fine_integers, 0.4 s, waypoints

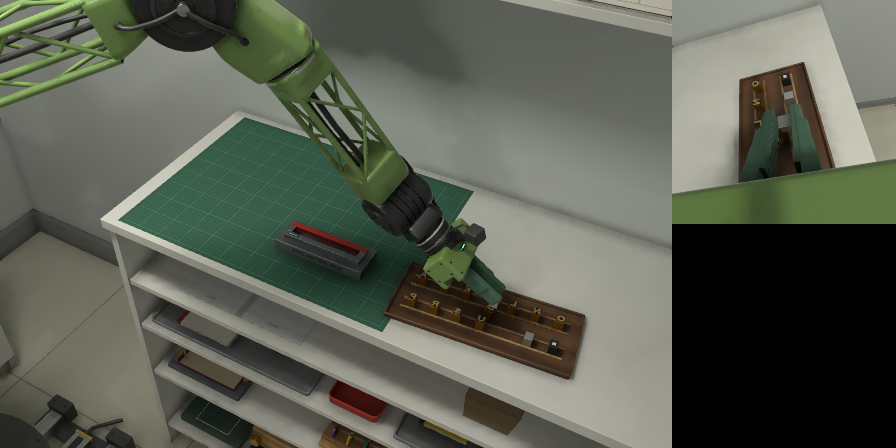R 1137 -274 86, 63 -51 -59, -63 -77 0, 16. Base. Camera 664 -961 924, 20 73 -65, 97 -25 1
113666,-27405,8628,24079,-8592,12313,1577,0,0,0

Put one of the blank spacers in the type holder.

102942,-15044,9356,23837,-9038,12067,0,13,16,1
